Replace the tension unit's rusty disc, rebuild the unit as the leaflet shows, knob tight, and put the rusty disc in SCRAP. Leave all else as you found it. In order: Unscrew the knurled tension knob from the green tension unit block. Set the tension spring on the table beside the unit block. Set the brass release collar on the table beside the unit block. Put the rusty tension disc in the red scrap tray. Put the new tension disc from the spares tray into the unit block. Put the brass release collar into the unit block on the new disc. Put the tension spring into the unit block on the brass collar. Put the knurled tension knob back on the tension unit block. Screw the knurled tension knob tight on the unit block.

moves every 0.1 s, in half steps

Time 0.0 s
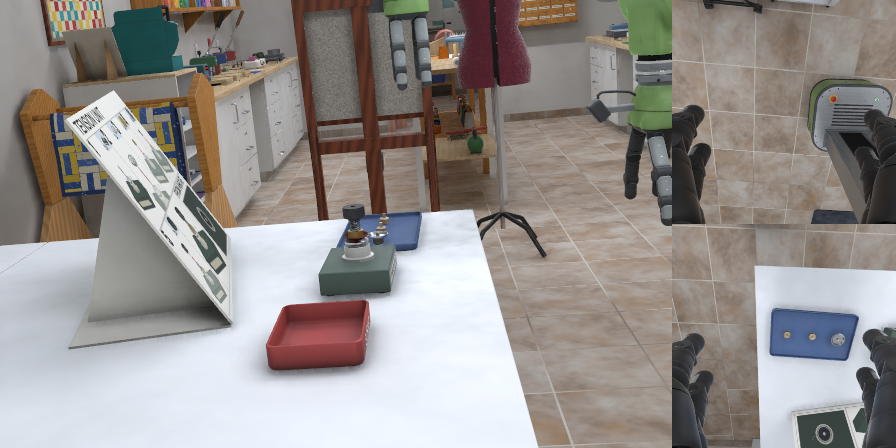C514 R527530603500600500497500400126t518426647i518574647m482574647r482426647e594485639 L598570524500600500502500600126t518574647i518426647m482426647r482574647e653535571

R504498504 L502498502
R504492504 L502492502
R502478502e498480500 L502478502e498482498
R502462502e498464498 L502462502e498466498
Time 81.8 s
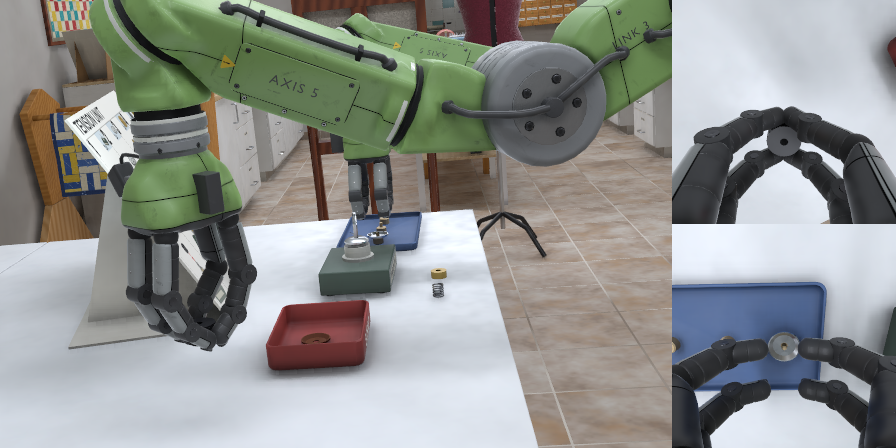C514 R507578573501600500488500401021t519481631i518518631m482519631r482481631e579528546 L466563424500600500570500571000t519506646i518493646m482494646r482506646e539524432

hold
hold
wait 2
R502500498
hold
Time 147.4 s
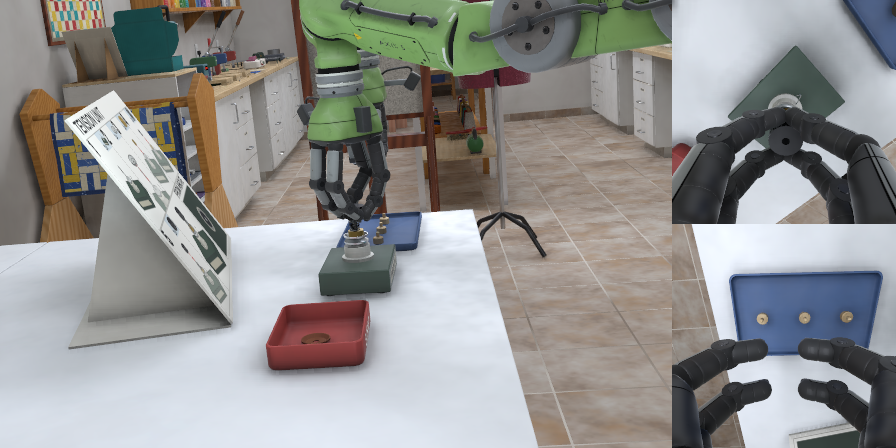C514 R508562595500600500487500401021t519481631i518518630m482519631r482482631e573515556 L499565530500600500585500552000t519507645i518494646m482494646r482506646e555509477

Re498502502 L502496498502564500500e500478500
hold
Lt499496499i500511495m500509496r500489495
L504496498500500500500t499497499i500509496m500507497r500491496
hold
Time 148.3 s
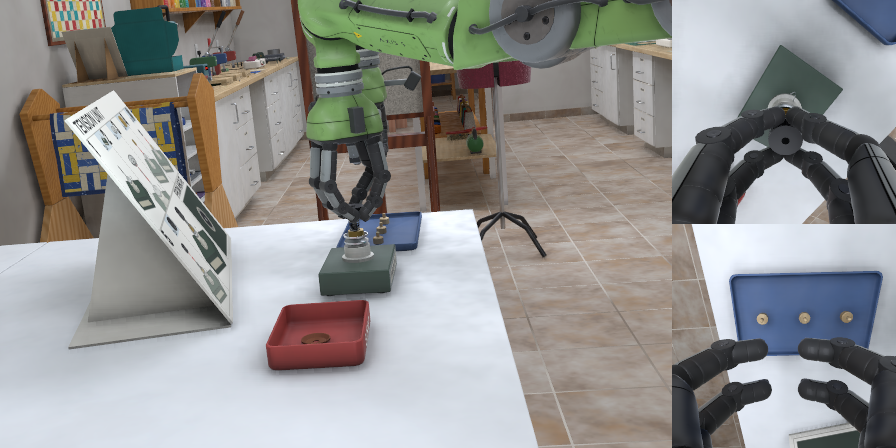C514 R508562595500600500487500401021t519481631i518518630m482519631r482482631e573515556 L499565530500600500590500543000t519509646i518493647m482493646r482508647e555507477

L502498498500478502500t500502500i500498500m500498500r500502500
L504498498500462500500t500502500m500498500r500502500
L504498498500442500500t500506500i500493499m500493500r500507499
L502498498500420500500t499509500i500489499m500492500r500510499
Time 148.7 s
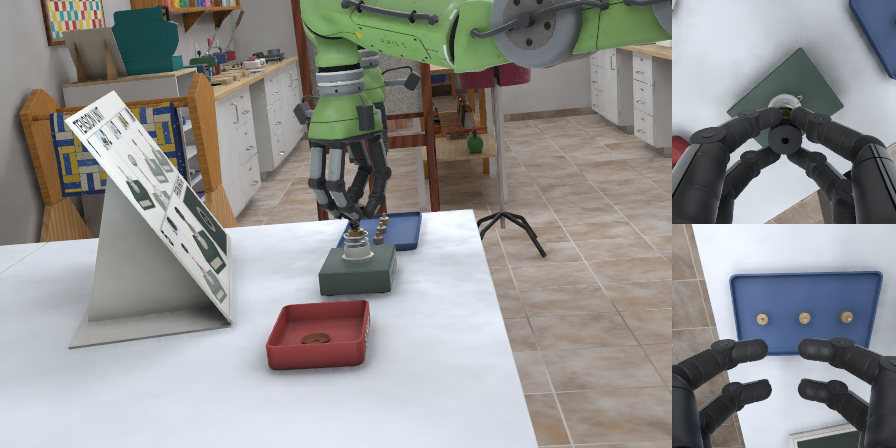C514 R508562595500600500487500401021t519481631i518518630m482519631r482482631e573515556 L499564530500600500569500572009t519514646i518489646m482489646r482512646e555508477

L502498498500400500500t499506500i500489499r500510499
L502500496500392500500t499501500i500495500r500505500
L502500496500392500500t500499501i500500501r500501501
L502498496500390500500r500498501
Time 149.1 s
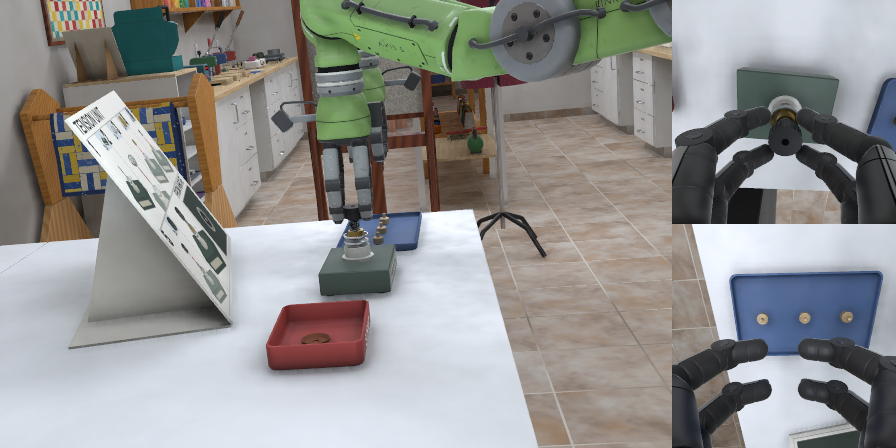C514 R508562595500600500487500401021t519481631i518518630m482519631r482482631e573515556 L499564530500600500495500600020t518517646i518482647m482484646r482519647e555512477

L504498498500390500500
L502500498500392500500i500501500
L502498498500392500500
L502498498500390500500
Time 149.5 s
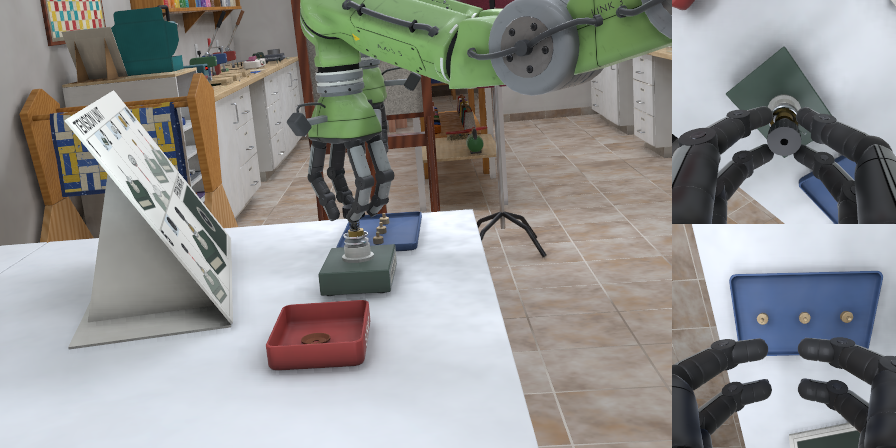C514 R508562595500600500487500401021t519481631i518518630m482519631r482482631e573515556 L499564530500600500423500564019t519517647i518483647m482484646r482517647e554515477

L502500498500390500500
L502498498500392500500
L502498498500392500500
L502498498498392500500
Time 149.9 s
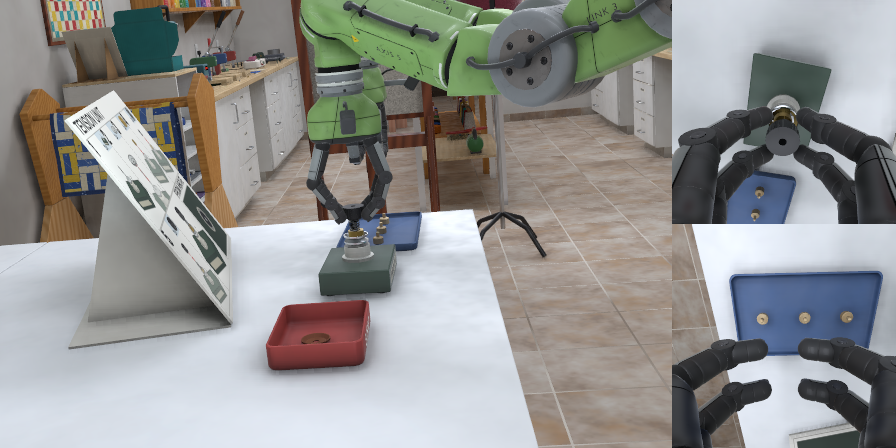C514 R508562595500600500487500401021t519481631i518518630m482519631r482482631e573515556 L499565530500600500401500485019t519517647i518483647m482484646r482517647e554518478

L502498498500390500500
L502498498500390500500
L504500496500390500500
L502498496500392500500
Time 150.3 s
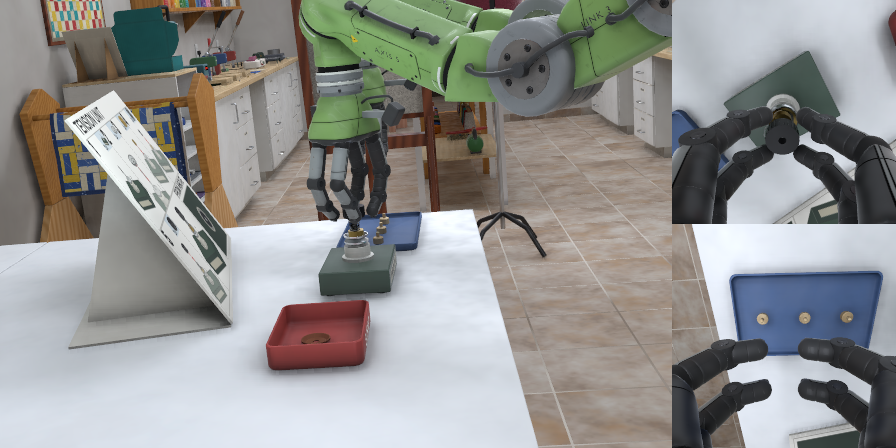C514 R508562595500600500487500401021t519481631i518518630m482519631r482482631e573515556 L499565530500600500444500417019t519517647i518483647m482484646r482517647e553520478

L502498498500392500500
L502498498500390500500
L502498498500390500500
L502498498500392500500
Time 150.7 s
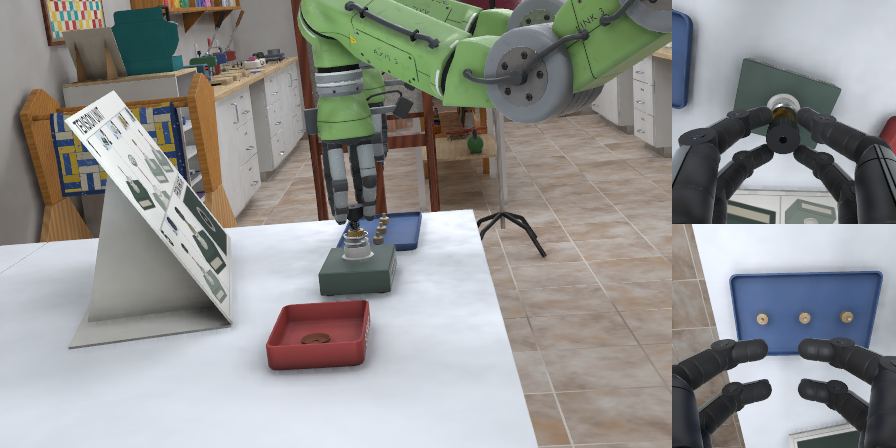C514 R508562595500600500487500401021t519481631i518518630m482519631r482482631e573515556 L499564530500600500524500403019t519517647i518483647m482484646r482517647e553522478

L502498498500392500500
L502498496500390500500
L502498496500390500500
L504498496500390500500
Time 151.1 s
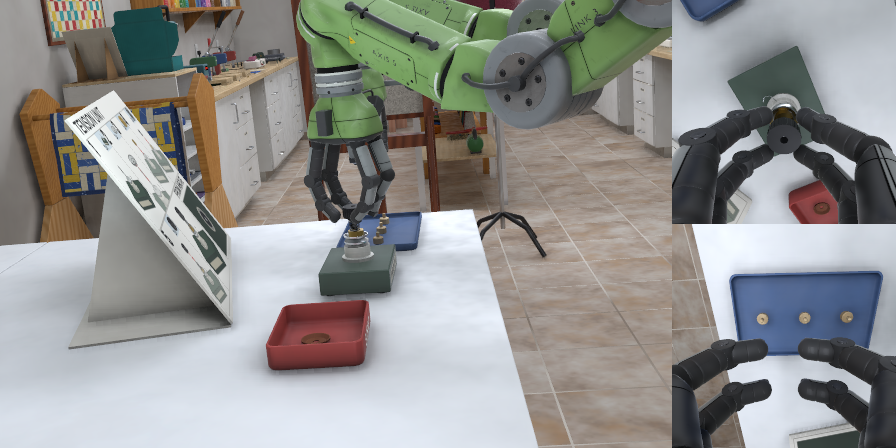C514 R508562595500600500487500401021t519481631i518518630m482519631r482482631e573515556 L499565530501600500588499453019t519517647i518483647m482484646r482517647e552523479

L502498498500398502500
L502498498500438502500
L502498498500478500500
hold
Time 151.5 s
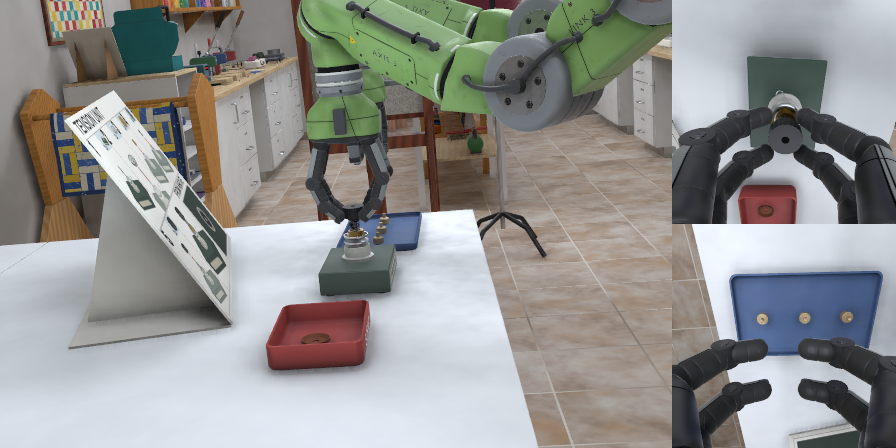C514 R508562595500600500487500401021t519481631i518518630m482519631r482482631e573515556 L499565530500600500599500490019t519517647i518483647m482484646r482517647e552524479

hold
L504498498502506500500t500497500i500504500m500502501r500496500
L504500498502508500500t500494500i500506500m500504501r500494500
L502500496500510500500i500506500m500505500r500494500
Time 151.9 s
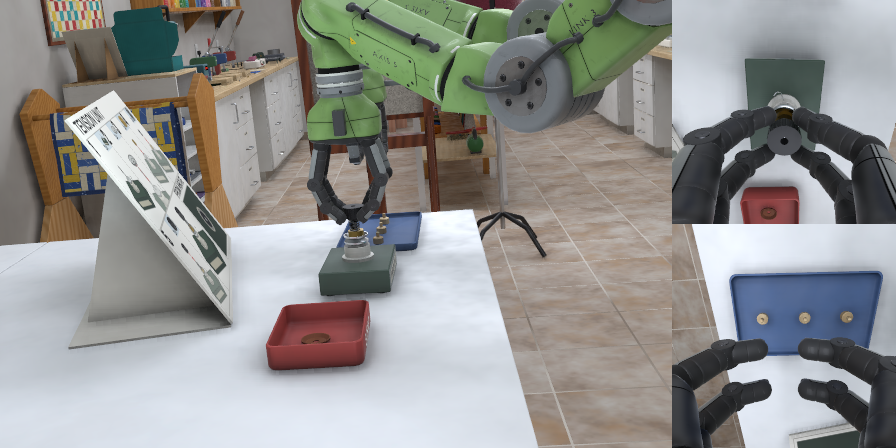C514 R508562595500600500487500401021t519481631i518518630m482519631r482482631e573515556 L499565530501600500599500486010t519513647i518487647m482486647r482513647e553524479

L502498496500510500500t500494500i500506500m500506500r500494500
L502496498500516500500t500499500i500506500m500506500r500494500
L502498498500526500500i500502500m500506500r500494500
L502498496500540502500i500501499m500506499r500495499
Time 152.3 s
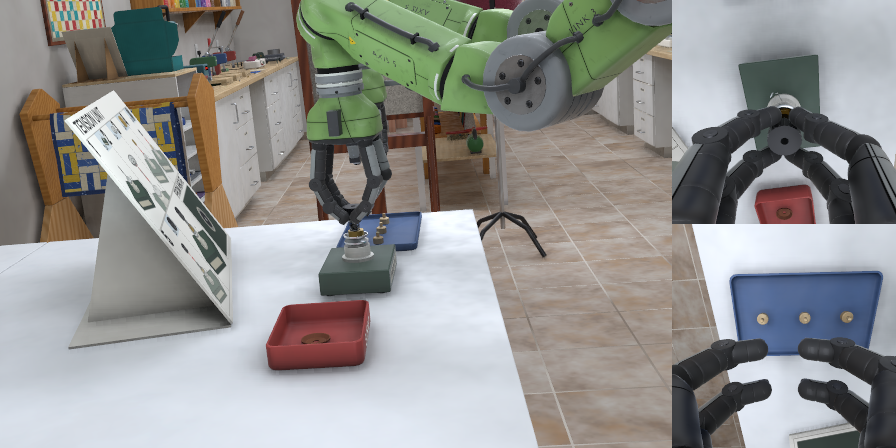C514 R508562595500600500487500401021t519481631i518518630m482519631r482482631e573515556 L499565530501600500595499470006t519511647i518490648m482492647r482508648e552524479

L502498496500556502500t500494498i500507497m500505497r500494497
L502498498500580500500t500491496i500513494m500509495r500490494
L502498498500600500500t500491496i500514494m500509495r500489494
L502496496500608500500t500492497i500513494m500510495r500489494
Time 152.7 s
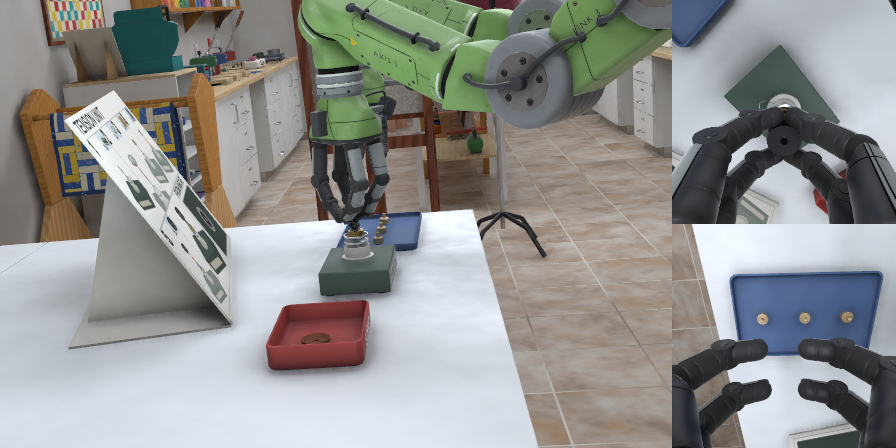C514 R508562595500600500487500401021t519481631i518518630m482519631r482482631e573515556 L499565530500600500558500418000t519508646i518492646m482494646r482506646e553523479

L502496496500608500500t499492497i500514494m500511495r500488494
L502496496500608500500
L502496496500610500500r500487494
L502496496500610500500
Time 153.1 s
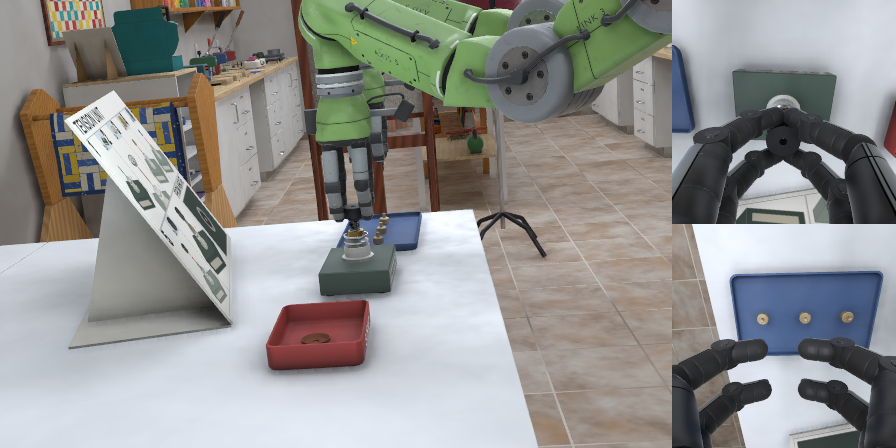C514 R508562595500600500487500401021t519481631i518518630m482519631r482482631e573515556 L499565530500600500479500402000t519507646i518493646m482494646r482506646e553522478

L502496496500610500500
L502496496500610500500
L502496496500608500500
L502496496502610500500
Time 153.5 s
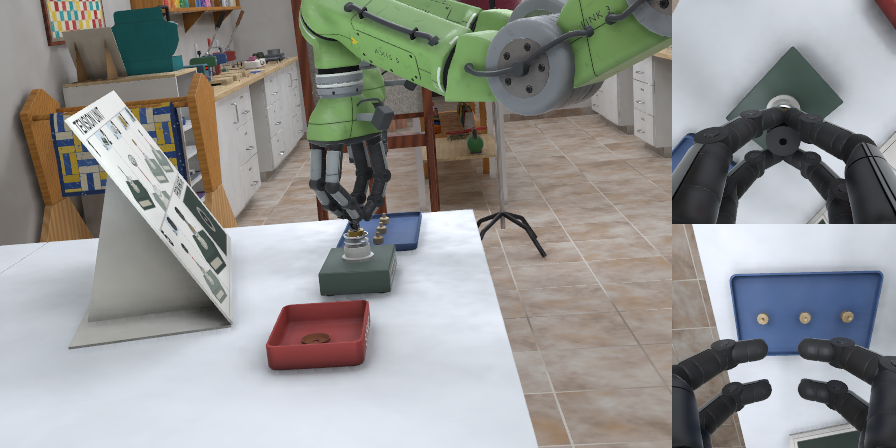C514 R508562595500600500487500401021t519481631i518518630m482519631r482482631e573515556 L499565531500600499419500441000t519506646i518493646m482494646r482505646e553520478

L502496496502610500500
L502496496500608502500
L502496496500608502500
L502496496500610500500
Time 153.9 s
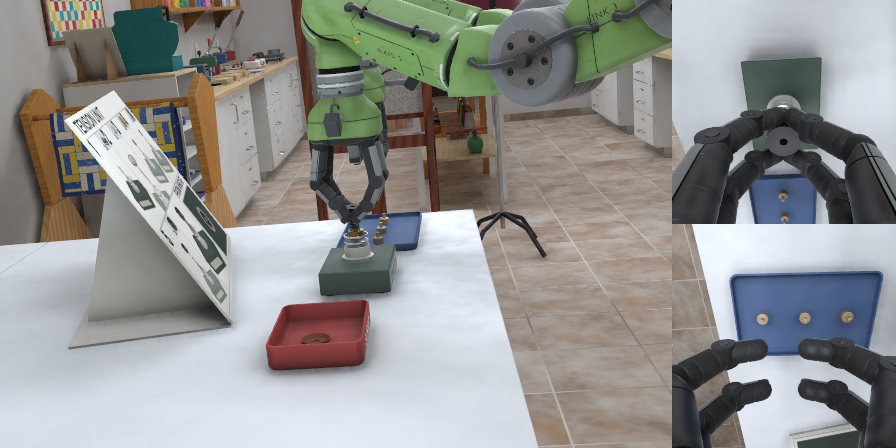C514 R508562595500600500487500401021t519481631i518518630m482519631r482482631e573515556 L499565531500600500405500530000t519506646i518493646m482494646r482506646e554518478

L502496496500610500500
L502496494500610500500
L500496494500610500500
L500496496502610500500
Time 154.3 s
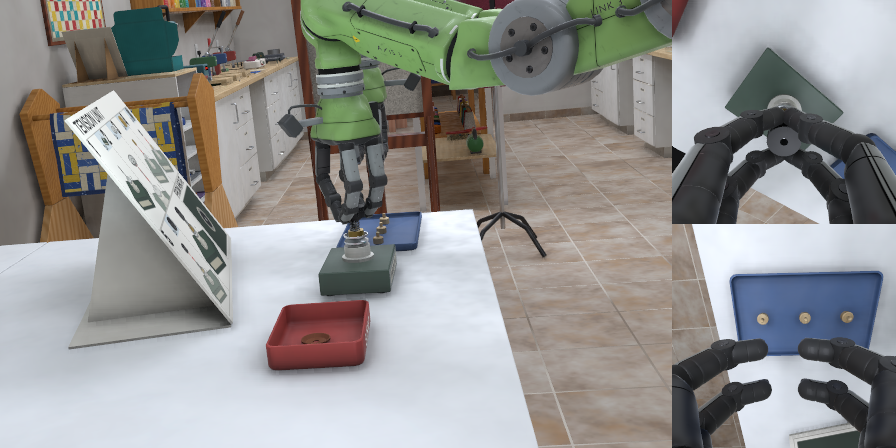C514 R508562595500600500487500401021t519481631i518518630m482519631r482482631e573515556 L499565531500600500458501591000t519506645i518493646m482495646r482507647e554515477

L500496496502610502500
L502496496500610502500
L500494496500610502500t500495498i500512494m500508496
L500494498500610500500
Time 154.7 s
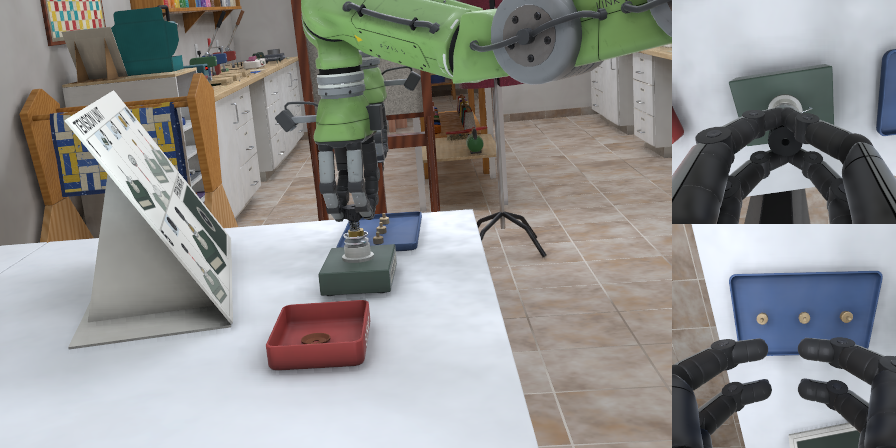C514 R508562595500600500487500401021t519481631i518518630m482519631r482482631e573515556 L499565530500600500539500592000t520503644i518494646m482500644r482508647e555512477

L500496498500610500500
L500496498502612500500
L502496498502604500500i500515494r500483493
L502496498500564500500t498498499i500511495m500504498r500486494
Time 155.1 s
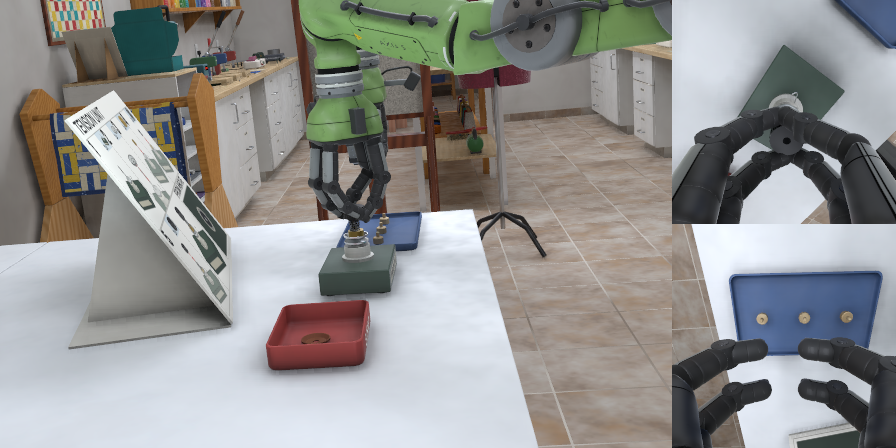C514 R508562595500600500487500401021t519481631i518518630m482519631r482482631e573515556 L499565530500600500592500539000t520501644i518493647m482500643r482508648e555509476

L504496498500522500500t498498499i500514494m500505498r500484493
Lt498497499i500515493m500507497r500483492
hold
Lm500507497
L504498498500490500500t499501500i500510495m500502499r500488494
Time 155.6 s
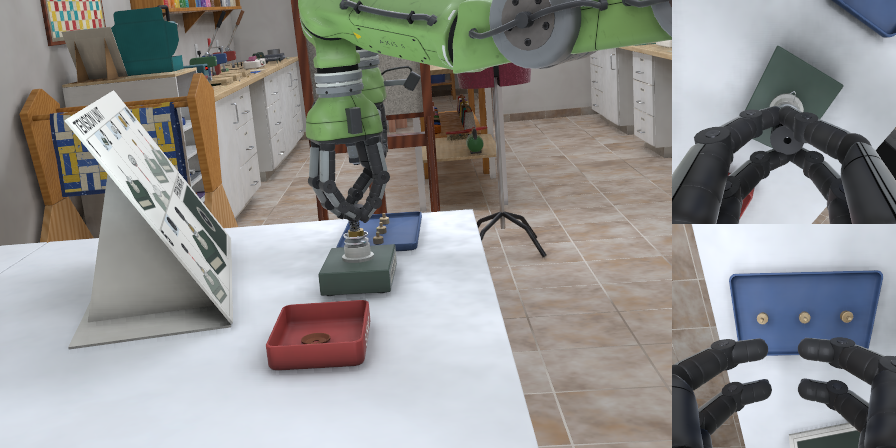C514 R508562595500600500487500401021t519481631i518518630m482519631r482482631e573515556 L499565530500600500594500535000t520502645i518492647m482499644r482509648e555508476

L504498498500480500500t499509501i500500497m500492501r500499497
L504498498500480500500t499514502i500492499m500485503r500507499
L504498498500478500500t499514502i500491500m500486502r500509499
Re496502502 L502498498500462500500t498510502r500510500e496496500
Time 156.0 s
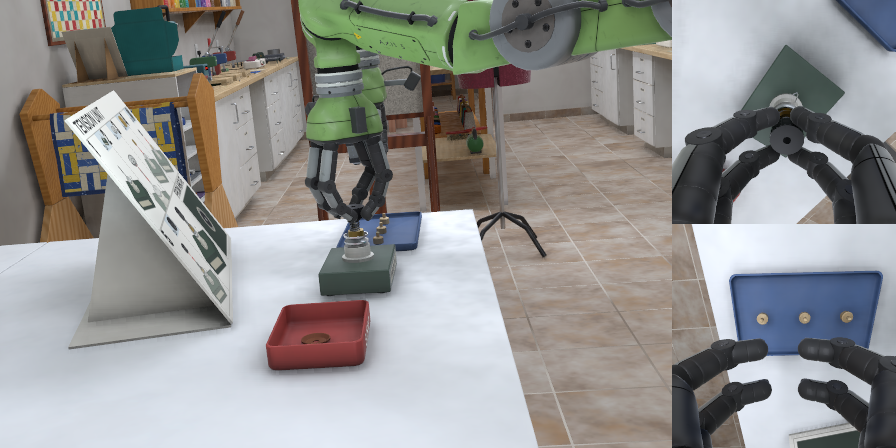C514 R508562595500600500487500401021t519481631i518518630m482519631r482482631e573515556 L499565530500600500587500549012t519515646i518486646m482487646r482513647e555509477

L502500498500444500500t499504500r500505500
L502500498500420500500t499500500i500499500r500501500
L502498498500400500500
L502498496500392500500
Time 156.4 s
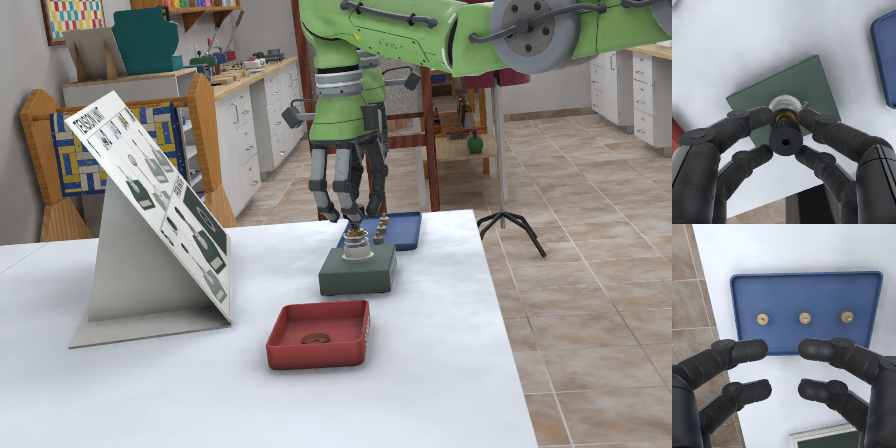C514 R508562595500600500487500401021t519481631i518518630m482519631r482482631e573516556 L499565530500600500546500589019t518518647i518483647m482483646r482518646e554510477

L502498496500390500500
L502498498500390502500
L502498498500390502500
L502500498500390500500
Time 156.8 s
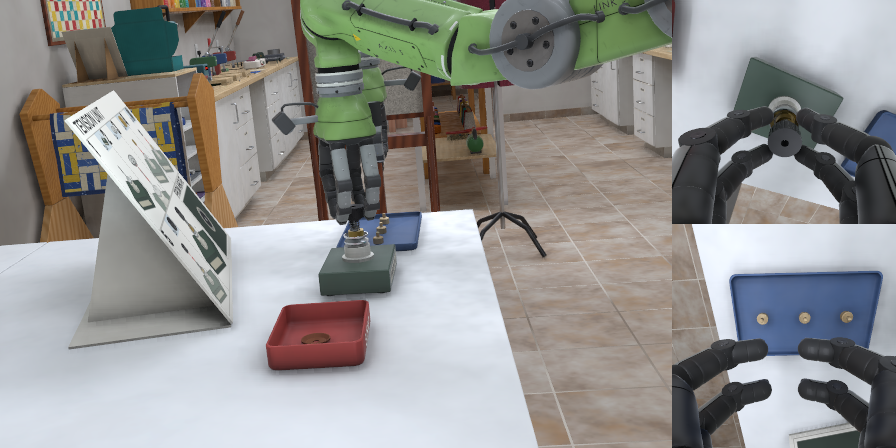C514 R508562595500600500487500401021t519481631i518518630m482519631r482482631e573516556 L499565530500600500475500597018t518517647i518483647m482483646r482517646e554514477

L502498498500390500500
L502498498500392500500
L502498498500400500500
L502498498500438500500
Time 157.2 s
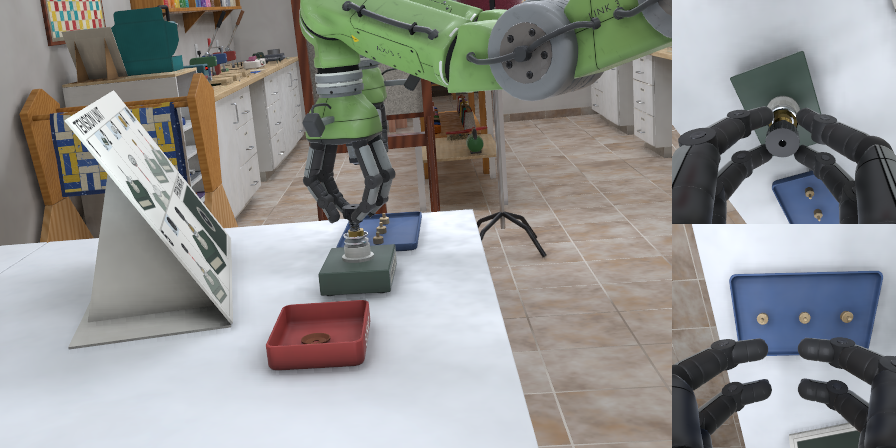C514 R508562595500600500487500401021t519481631i518518630m482519631r482482631e572516556 L499565530500600500408500539018t518517647i518483647m482483646r482517646e554517477

L502498496500478500500
hold
hold
L504500498500504500500t500497500i500503500m500502500r500498500
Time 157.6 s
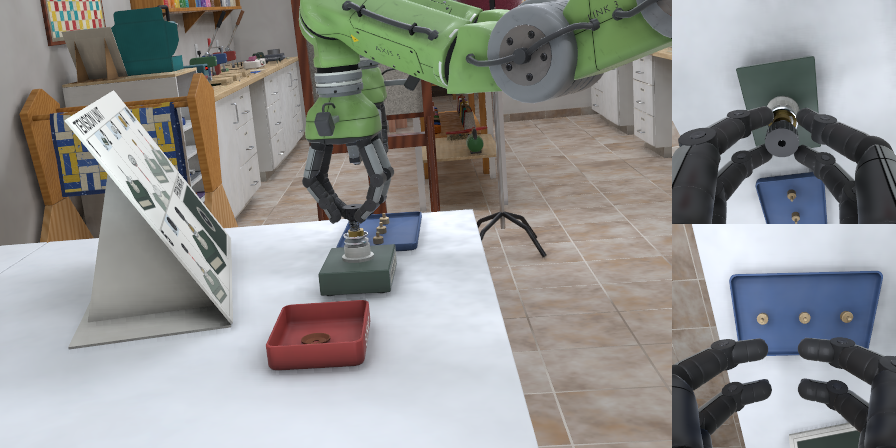C514 R508562595500600500487500401021t519481631i518518630m482519631r482482631e573516556 L499565530500600500405500530018t518517647i518483647m482483646r482517646e554517477

L504500498500508500500t500495500i500505500m500504500r500496500
L502498498500510500500t500495500i500505500r500496500
L502498498500512500500t500495500i500505500m500504500r500496500
L502498498500518500500t500495500i500505500m500504500r500495500
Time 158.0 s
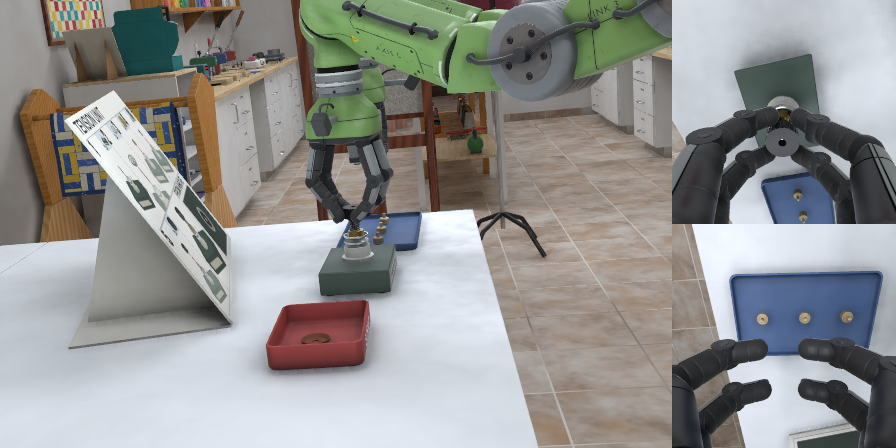C514 R508562595500600500487500401021t519481631i518518630m482519631r482482631e572516556 L499565530500600500407500537007t518512647i518488647m482486646r482513646e554517478

L502498498500526500500t500495500i500505500m500505500
L502498496500538500500t500495500i500505500m500499500r500495500
L502498496502554500500t500499499i500502499m500502499r500498499
L502500496502578500500t500497498i500506497m500506497r500494497
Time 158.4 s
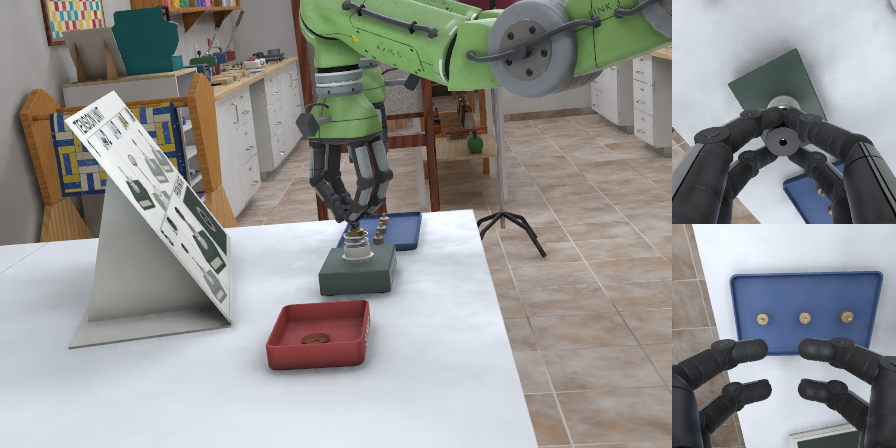C514 R508562595500600500487500401021t519481631i518518630m482519631r482482631e573516556 L499565530500600500422500562000t518507647i518492647m482488647r482511647e554516477

L502498496500598502500t500494496i500511494m500512495r500489494
L502498496500608502500t500493497i500512494m500513495r500486494
L500498496500610500500t500493497r500488495
L498496496500610500500
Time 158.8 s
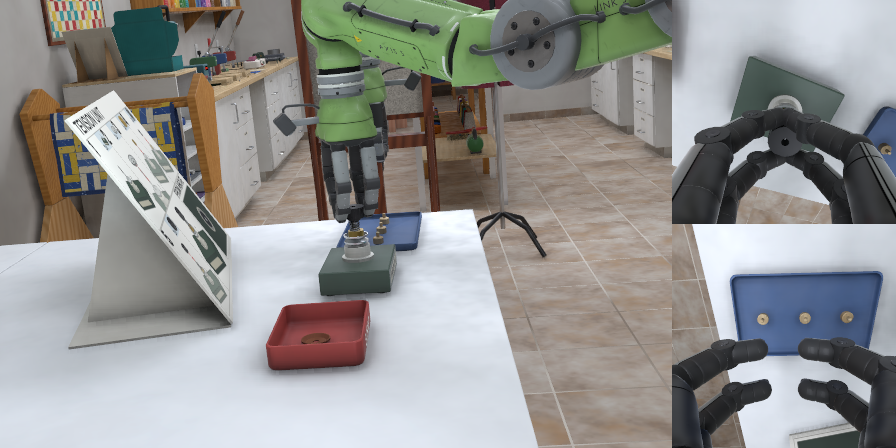C514 R508562595500600500487500401021t519481631i518518630m482519631r482482631e573516556 L500565530500600500488500599000t519502644i518495645m482498643r482507645e555513477

L498494496502610500500t499496498i500511495r500490496
L498494498502612500500r500488495
L500494500502612500500i500514494
L500496498502610502500
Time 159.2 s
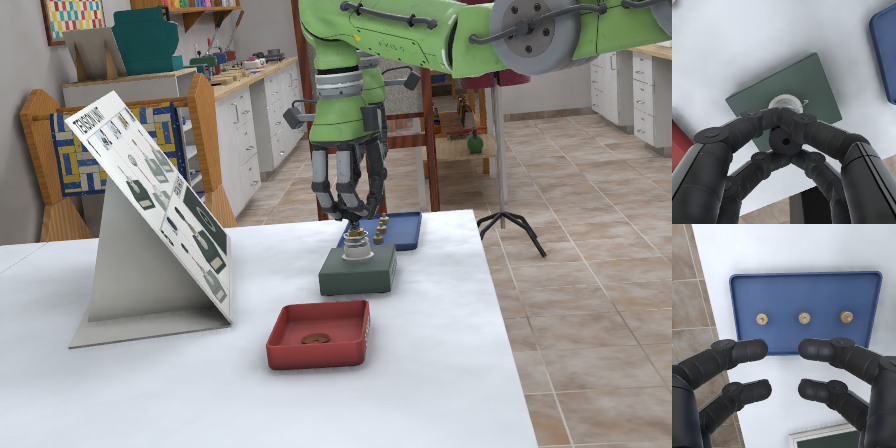C514 R508562595500600500487500401021t519481631i518518630m482519631r482482631e572516556 L499565530501600500566500575000t520500643i518493646m482501642r482509646e555510477

L500496498502602502500m500502499
L502496498500566500500r500488495
hold
hold
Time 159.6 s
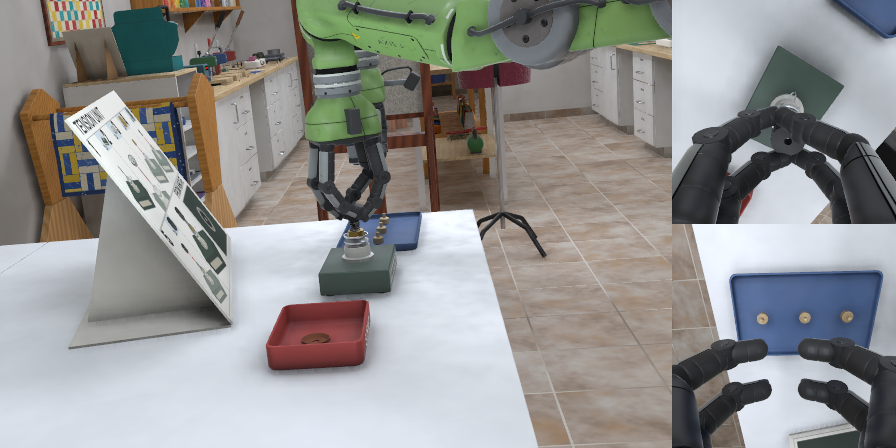C514 R508562595500600500487500401021t519481631i518518630m482519631r482482631e573516556 L499565530501600500593500536000t520499642i518490648m482501642r482509647e554508477

Lt498499500i500517492
Lt499499500
Lt499504502i500511495m500497501r500491496
Lt499513503i500500497m500488503r500501498
Lt499518504i500493499m500482505r500508500
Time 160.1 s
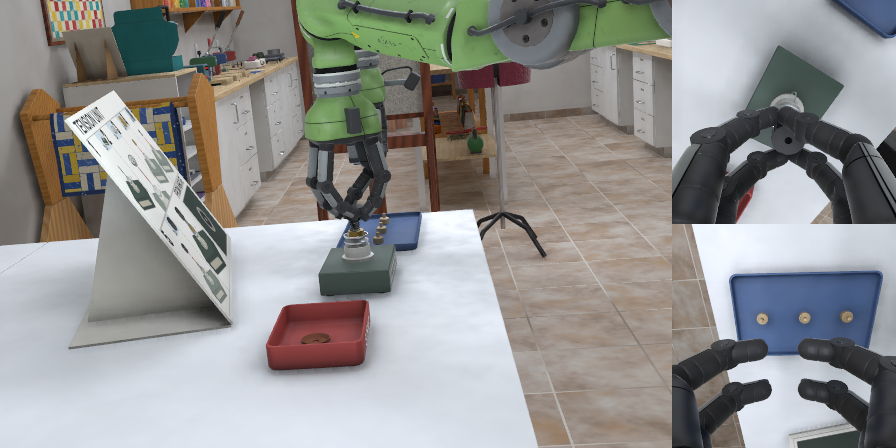C514 R508562595500600500487500401021t519481631i518518630m482519631r482482631e573516556 L499565530501600500593499536000t520505644i518490646m482494644r482511646e554507477

Lt499518503i500492499m500483504r500508500
Lt498514502i500492501r500509501
Lt499505500m500496500r500503500
Lt499500500
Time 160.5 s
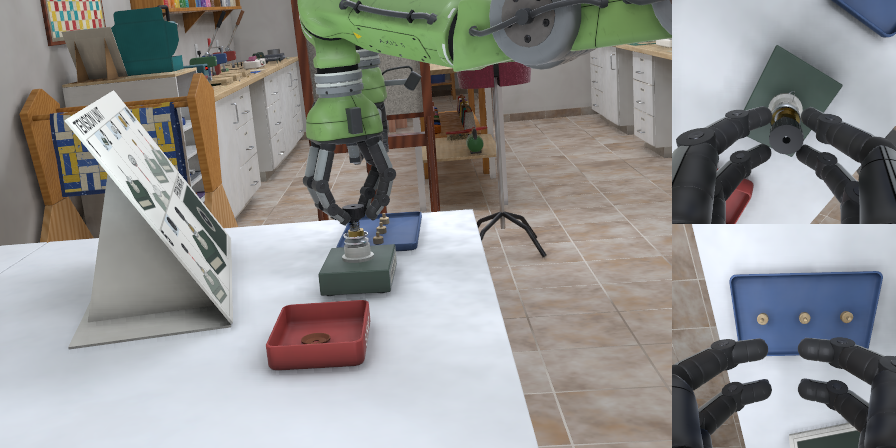C514 R508562595500600500487500401021t519481631i518518630m482519631r482482631e573516556 L499565530500600500594500535023t519521647i518482647m482481647r482519647e555508476

L502496498t500497500
L502486498t500498500
L502472498
L502462494
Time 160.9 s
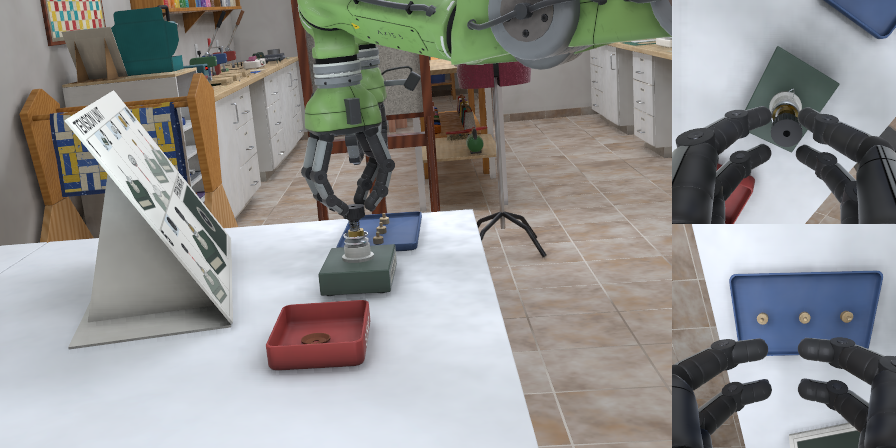C514 R508562595500600500487500401021t519481631i518518630m482519631r482482631e573516556 L499561530500600500594500535021t518519647i518482647m482481646r482519647e555506477

L499458486500496500500
L494464464500492500500
L486476443500488500500
L479490423500484500500
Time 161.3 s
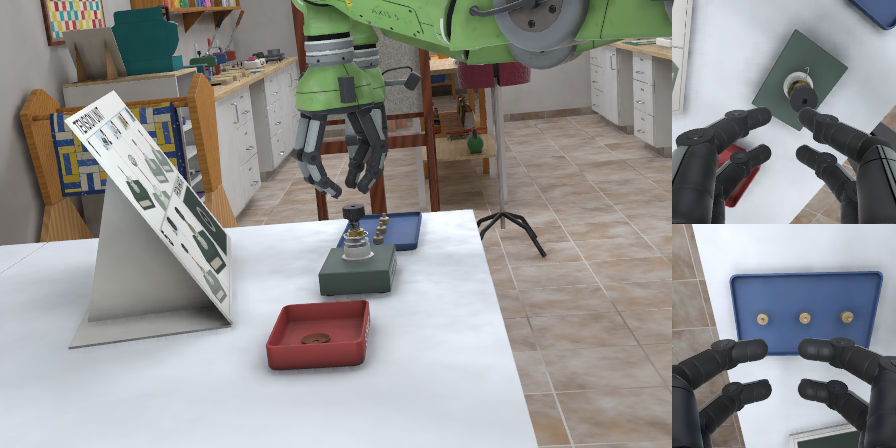C514 R508562595500600500487500401021t519481631i518518630m482519631r482482631e573516556 L497554524500600501591500540021t518519647i518482647m482481646r482519647e555504473

L474498410498484500500
L474500406498486498500
L472500406500486500500
L474502412500484500500
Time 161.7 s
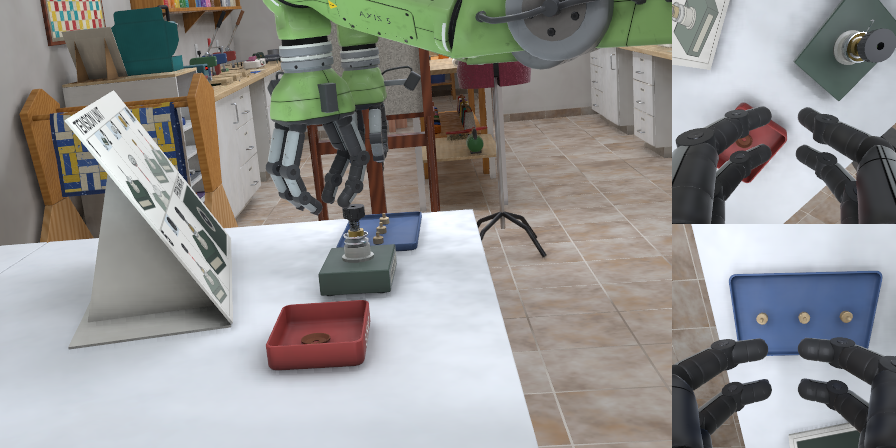C514 R508562595500600500487500401021t519481631i518518630m482519631r482482631e572516557 L490554501500600501585500552021t518519647i518482647m482481646r482519647e555506463

L479502421498484500500
L484500441498486500500
L491500460498486500500
L497500480
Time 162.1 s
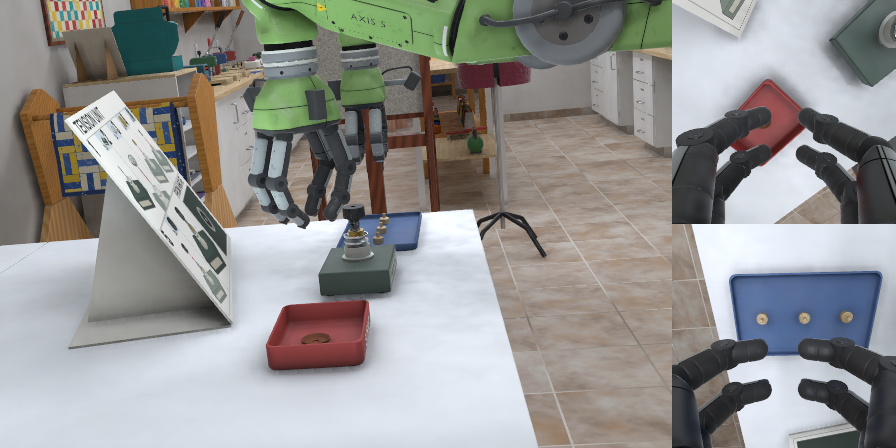C514 R508562595500600500487500401021t519481631i518518630m482519631r482482631e572516557 L487555490500600500579500561021t518519647i518482647m482481646r482519647e555507457

L499500492
hold
hold
hold
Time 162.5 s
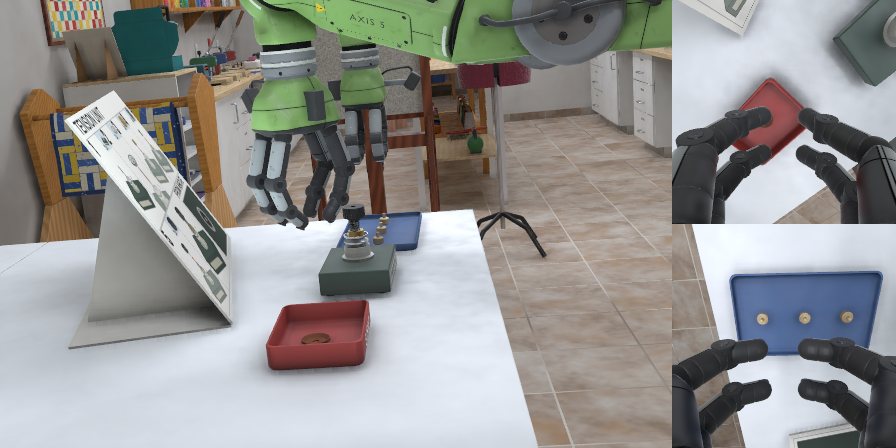C514 R508562595500600500487500401021t519481631i518518630m482519631r482482631e572516557 L486555490500600500579500561021t518519647i518482647m482481646r482519647e555507457

hold
hold
hold
hold
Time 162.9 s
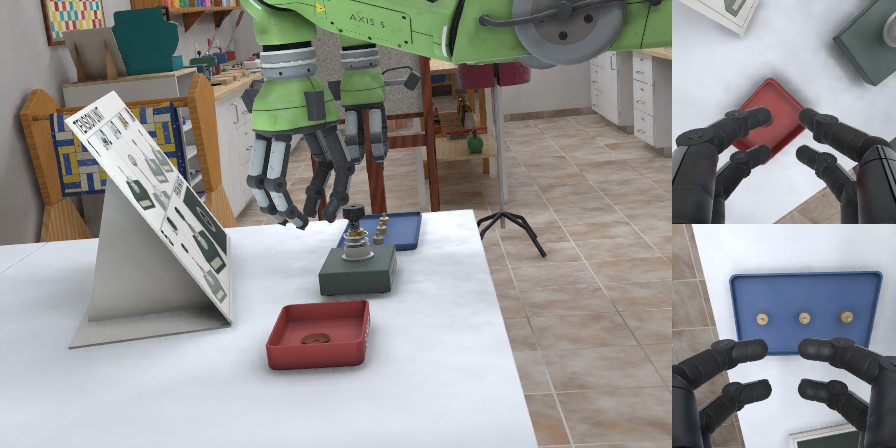C514 R508562595500600500487500401021t519481631i518518630m482519631r482482631e572516557 L486555490500600500579500561021t518519647i518482647m482481646r482519647e555507457

done
